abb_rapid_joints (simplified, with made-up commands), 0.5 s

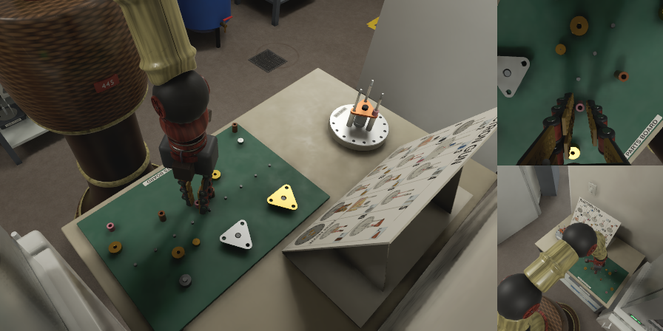R joints 2 32 43 83 0 21 52, 569 -20 36, -1 0 -100, -82 -58 0, 19. Torso joints 411. Base. Camera 935 -236 666, -45 44 -78, 68 73 2
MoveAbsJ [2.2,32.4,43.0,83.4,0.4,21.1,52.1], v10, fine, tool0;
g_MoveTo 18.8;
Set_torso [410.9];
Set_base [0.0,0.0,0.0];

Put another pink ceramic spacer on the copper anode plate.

g_MoveTo 0.0;
Set_base [0.2,0.0,0.0];
